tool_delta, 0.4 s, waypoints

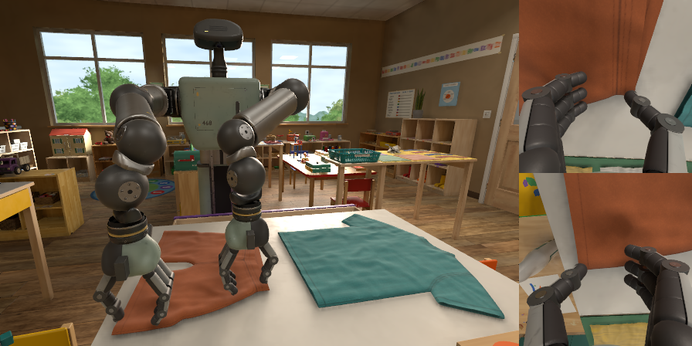R -222 349 392, -1 100 0, 98 0 19, 50, tips 0 -34 145, 23 33 147, 0 34 147, -23 33 147. L -26 354 488, 0 100 0, 98 0 19, 50, tips 0 35 145, 23 -33 147, 0 -33 147, -23 -33 147. Base. Camera 1167, 0 23 97, 100 0 0

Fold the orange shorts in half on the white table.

R500500513500500500501t500500500i500501500m500500500r500500500 L499500513500500500499t500500500i500500500m500500500r500500500 B500500500
